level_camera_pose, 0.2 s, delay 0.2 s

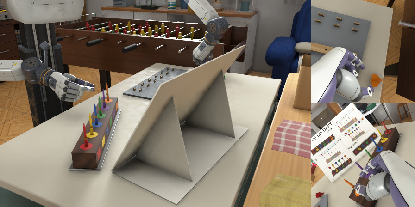R -221 343 934, 94 28 19, 19 0 -98, 7, tips 15 31 124, 15 63 126, 7 43 74, -10 40 66, -22 39 59. L 238 386 1426, 35 75 56, 90 -44 4, 27, tips 15 -17 124, 15 -76 125, 6 -43 74, -10 -40 66, -22 -39 59. Base. Camera 448, 0 40 92, 100 0 0
R445586484594528519519500402007t500500500i500500500m500500500r500500500l500500500 L560597606535575556590456504027t500500500i500500500m500500500r500500500l500500500 B500500500

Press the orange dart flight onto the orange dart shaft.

R445586484594528519519500402008 L561599608535575556590456504027m500500499
